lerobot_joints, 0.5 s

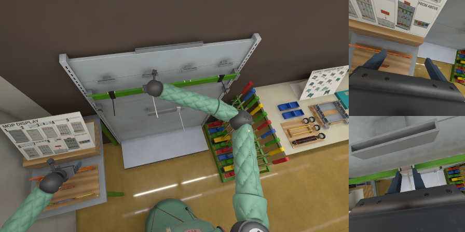R joints 81 29 -74 94 50 -87 64, 939 -49 435, 58 -3 -82, -5 -100 0, 29. L joints 76 90 -89 129 60 -56 45, 622 504 290, 51 -2 -86, -5 -100 0, 102. Torso joints 858. Base. Camera 339 67 1355, 37 -20 -91, -28 -95 9
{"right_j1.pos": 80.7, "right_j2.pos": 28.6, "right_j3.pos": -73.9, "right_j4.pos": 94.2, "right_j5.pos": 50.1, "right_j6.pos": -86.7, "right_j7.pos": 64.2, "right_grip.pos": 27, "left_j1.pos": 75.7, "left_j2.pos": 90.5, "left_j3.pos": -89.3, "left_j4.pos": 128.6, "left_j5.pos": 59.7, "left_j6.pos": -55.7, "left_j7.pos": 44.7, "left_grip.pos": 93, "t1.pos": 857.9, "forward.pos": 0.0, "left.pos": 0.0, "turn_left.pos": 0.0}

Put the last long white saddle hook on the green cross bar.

{"right_j1.pos": 80.9, "right_j2.pos": 28.6, "right_j3.pos": -73.8, "right_j4.pos": 94.4, "right_j5.pos": 50.6, "right_j6.pos": -87.3, "right_j7.pos": 64.2, "right_grip.pos": 50, "left_j1.pos": 75.7, "left_j2.pos": 90.5, "left_j3.pos": -89.3, "left_j4.pos": 128.6, "left_j5.pos": 59.7, "left_j6.pos": -55.7, "left_j7.pos": 44.7, "left_grip.pos": 93, "t1.pos": 857.9, "forward.pos": 0.0, "left.pos": 0.0, "turn_left.pos": 0.0}
